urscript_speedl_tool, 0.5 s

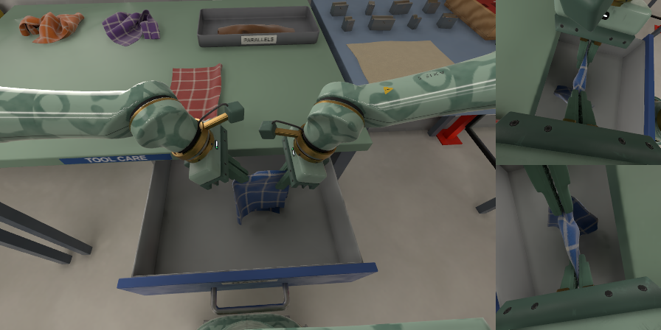R 73 445 255, -30 95 -2, -8 -1 100, 4. L -13 406 248, 55 83 4, 7 0 -100, 3. Base. Head -3 56. Camera 1270, 0 83 56, 100 0 0

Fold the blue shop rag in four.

speedl(in_tool([-0.051, -0.040, 0.024, 0.00, 0.00, 0.00]), a=5) # right
rq_move(255) # right
speedl(in_tool([0.011, 0.040, 0.055, 0.00, 0.00, 0.00]), a=5) # left
rq_move(255) # left
set_base([0.000, 0.000, 0.000])
set_head([0.00, 0.00])
